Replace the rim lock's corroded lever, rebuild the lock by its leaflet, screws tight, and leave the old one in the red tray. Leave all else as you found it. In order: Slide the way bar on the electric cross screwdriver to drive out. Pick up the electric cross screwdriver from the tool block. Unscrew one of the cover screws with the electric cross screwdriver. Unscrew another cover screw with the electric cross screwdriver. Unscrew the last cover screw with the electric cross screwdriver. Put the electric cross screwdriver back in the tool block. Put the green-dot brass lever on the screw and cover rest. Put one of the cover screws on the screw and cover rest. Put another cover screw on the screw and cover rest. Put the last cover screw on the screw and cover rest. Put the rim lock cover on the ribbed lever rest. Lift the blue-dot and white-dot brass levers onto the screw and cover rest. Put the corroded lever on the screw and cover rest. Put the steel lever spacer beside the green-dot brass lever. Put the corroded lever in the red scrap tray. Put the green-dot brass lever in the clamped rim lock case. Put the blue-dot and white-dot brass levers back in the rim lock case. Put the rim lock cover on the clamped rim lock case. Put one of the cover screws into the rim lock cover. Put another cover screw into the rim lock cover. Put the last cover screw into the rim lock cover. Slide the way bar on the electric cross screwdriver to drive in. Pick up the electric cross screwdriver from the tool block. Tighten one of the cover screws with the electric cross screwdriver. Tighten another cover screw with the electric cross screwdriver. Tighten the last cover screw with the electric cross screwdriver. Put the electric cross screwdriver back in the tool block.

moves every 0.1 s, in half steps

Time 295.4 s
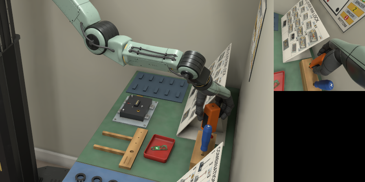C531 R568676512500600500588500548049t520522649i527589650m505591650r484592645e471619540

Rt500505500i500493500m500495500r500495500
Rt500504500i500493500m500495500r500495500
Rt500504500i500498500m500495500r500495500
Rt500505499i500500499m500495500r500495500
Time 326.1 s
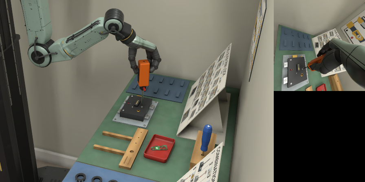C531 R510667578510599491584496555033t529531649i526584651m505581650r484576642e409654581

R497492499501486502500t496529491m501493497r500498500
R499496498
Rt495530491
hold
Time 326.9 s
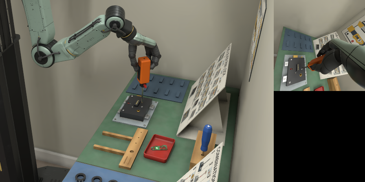C531 R510663578510599492580496559034t525530649i527583651m505582650r484577642e413654580

R513478482500516500500t495531490
R521486471498526501500
R525490466498532501500
R529490465500534500500t495531490r501496499
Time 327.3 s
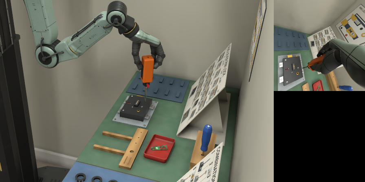C531 R514660572508599490590497544034t524530649i527583651m505582650r483578643e417654579

R530490462499534498500
R530492462497534499500t494530490
R528492463498536501500
R530490462498536501500
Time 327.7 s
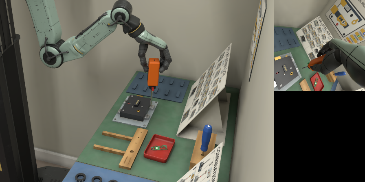C531 R520659565505599489598497522034t523529649i527583650m505582650r484578643e422653577

R530492462497534499500
R530492462497534499500
R527492461498534501500
R528490463498534501500
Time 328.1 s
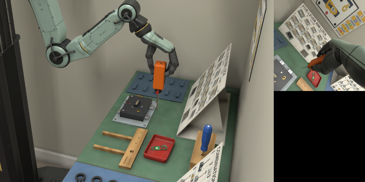C531 R527657555501599487600498492034t522529649i527582650m505582650r484579643e429651576

R528490463497534499500t495532490i499481495r501496499
R530490462497534499500
R530492462498534501500
R530492462498534501500
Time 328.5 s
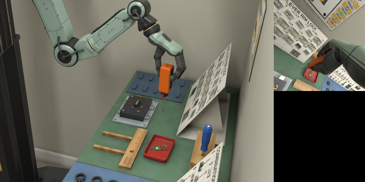C531 R532656547497599487595499469035t520529649i527582650m505583650r484580643e437649575

R529490460497534499500
R530490462497534499500
R528492463498534501500
R528492463498534501500
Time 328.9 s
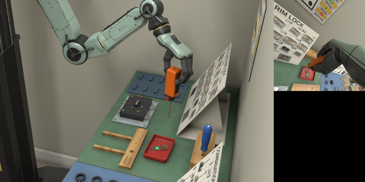C531 R539654538493599488584499445035t520528649i527582650m505582650r484580643e447645573

R530490462497534499500
R530490462497534499500
R530490462498534501500
R531492461498534501500
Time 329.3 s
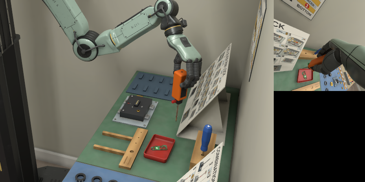C531 R545653530490599489566499425035t520528649i527582650m505582650r484580643e457640571

R538494460498536501500
R550500458498534501500
R559504458497532499500
R559506462497528499500
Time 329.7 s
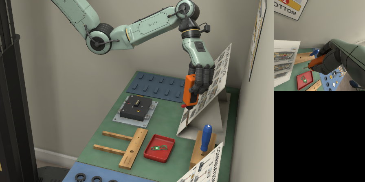C531 R556653520486599492541499409035t520528649i527582650m505582650r484580643e470630567

R556506468499522498500
R553506472499520498500
R548506475499518498500
R542506478500514500500
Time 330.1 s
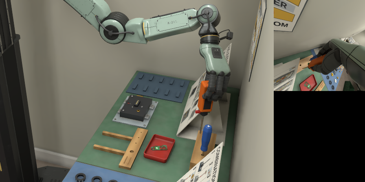C531 R568655513485599495525499403035t519528649i527582650m505582650r484580643e483617564

R527504486499508498500
hold
hold
R498496501
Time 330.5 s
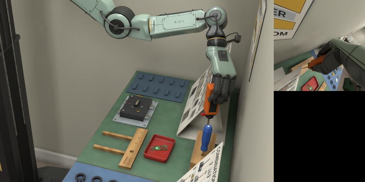C531 R572656511485599495522498402035t519528649i527582650m505582650r484580643e486613563

hold
hold
R503502501500504500500i500482495m501491497r500496499
R501504502498510501500
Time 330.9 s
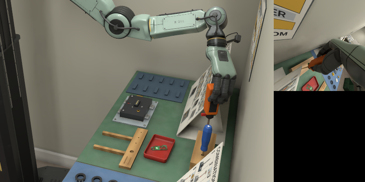C531 R572657511486599495521498402035t519528649i527582650m505583650r484580643e487612563

R500504500499512503500
R502504499498512501500
R502502499498512501500
R503506501498510501500
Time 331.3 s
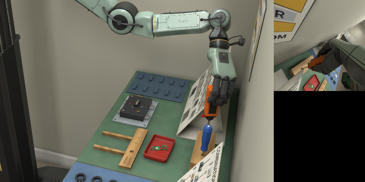C531 R572658511484599495511497401035t519528649i528582650m506583650r484581643e490608563

R503510501498508501500
R500518500500506500500
R500526500
R500534500
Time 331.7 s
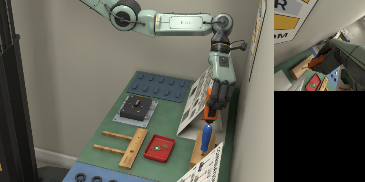C531 R572663511484599496507497400035t519528649i528582650m506583650r484581643e491605563

R500542500
R501548502
R499546503
R498538501t499532490
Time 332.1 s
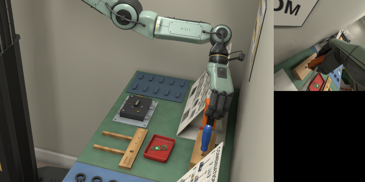C531 R572673511483599496507497400035t519528649i528582650m506583650r484581643e492603562

R500520500
hold
hold
hold
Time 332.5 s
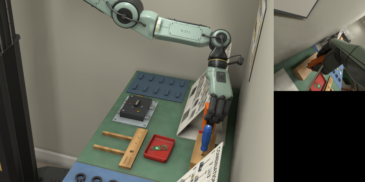C531 R572676511484599495507497400035t519528649i528582650m506583650r484581643e493602562

R498498501t499517496i500491498m500495498r500498500
Rt500499500i500499500m500499500r500499500
Ri500501500m500501500r500501500
hold
R500500500t500501500i500501500m500501500r500502500
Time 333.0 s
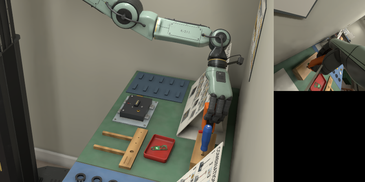C531 R572676511484599495507497400039t519526649i528583651m505584650r483582644e493603562

Rt500500499i500501500m500501500
Rt500496500i500505500m500505500r500505500
Rt500493499i499509499m500508499r500509501
Rt500492500i499509500m500510500r500513501
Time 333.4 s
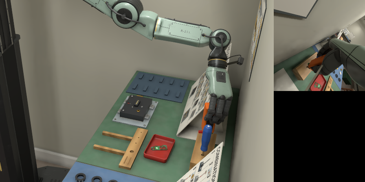C531 R572676511484599496507497400045t519524649i528587651m505588650r483586644e493602562

Rt500493500i500508500m500508500r500511501
Rt500496500i500504500m500504500
Rt500499500m500501500r500502501
Rr500499501
hold
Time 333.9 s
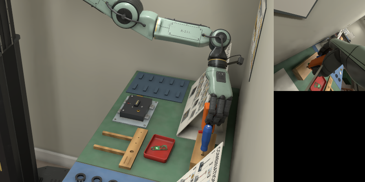C531 R572676511484599496507497400061t519516649i527596650m505596650r483598645e493602562

R500486500
R500462500
R498442501
R493436504497498499500
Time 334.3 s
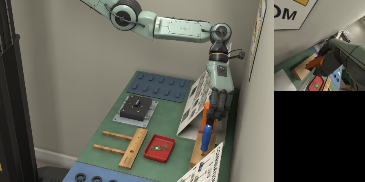C531 R572669511484599495507497400061t519516649i527596650m505596650r483597646e491605563

R489434506497496499500t500499500i500501500m500501500r500501500
R481454508496492497500t500495500i500504500m500504500r500504500
R473478509493490495500i500504500
R466496513492488493500m500503500
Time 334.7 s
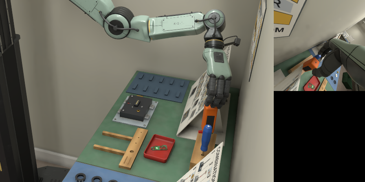C531 R569659512488599491512493401068t519513649i527599650m505600650r483600646e484616565

R465496514492486493500
R460494514491486491500
R455492517490484489500
R451494519487482489500
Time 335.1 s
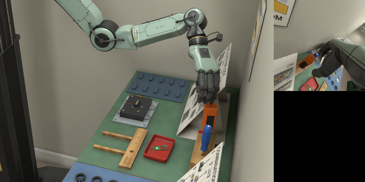C531 R562657515495599484521486403070t519511649i527600650m505601650r483601646e470630569

R445494520486480487500
R443492521486478487500
R453492518488482490500
R468496512492488493500
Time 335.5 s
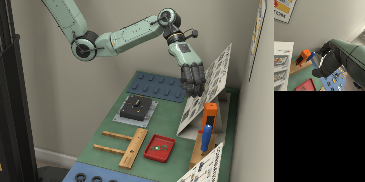C531 R550655519508596475534473410070t519511649i527600650m505601650r483601646e452643574

R487500505496494497500
hold
hold
hold
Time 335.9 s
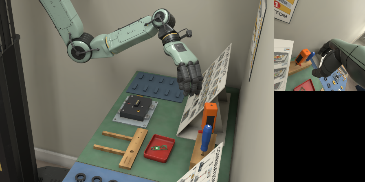C531 R548655520511595473537470412070t519511649i527600650m505601650r483601646e449644574

R497500499
hold
hold
hold
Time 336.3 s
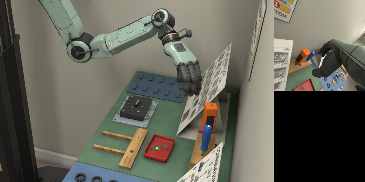C531 R548655520511596473537470412070t519511649i527600650m505601650r483601646e449644574

hold
hold
hold
hold
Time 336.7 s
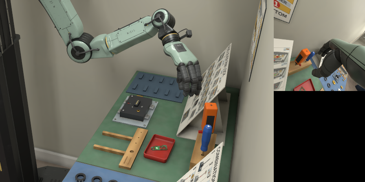C531 R548655520511596473537470412070t519511649i527600650m505601650r483601646e449644574

hold
hold
hold
hold
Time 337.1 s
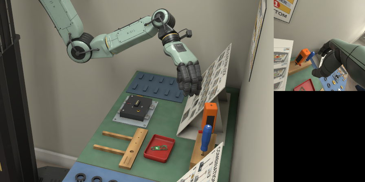C531 R548655520511596473537470412070t519511649i527600650m505601650r483601646e449644574

done
